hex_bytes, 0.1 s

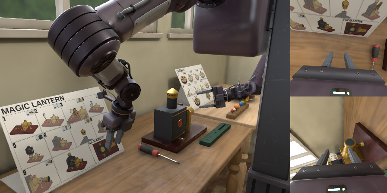R 296 331 1230, -97 22 6, 21 97 -15, 62. L -101 358 758, -24 95 21, 59 -3 80, 37. Base. Camera 1292, 0 25 97, 100 -2 0

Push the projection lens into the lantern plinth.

done
